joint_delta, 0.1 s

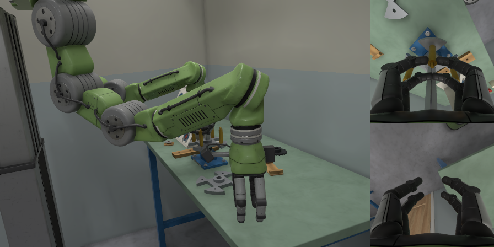R joints 49 2 50 61 121 147 6, 382 -540 150, 0 0 -100, 41 91 0, 38, tips 18 -27 146, 18 27 147, -18 27 147, -18 -27 147. L joints -23 -5 62 49 34 -127 20, 530 56 140, 14 14 -98, -71 71 0, 11, tips 19 13 130, 18 -14 130, -18 -5 130, -18 7 131. Torso joints 780. Base. Camera 94 -1032 485, 31 92 -25, 94 -34 -8

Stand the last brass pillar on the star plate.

R500500500500500500500501t500500500i500500500m500500500r500500500 L501501492501494511493489t500494497i500509496m500509495r500491495 B500500500
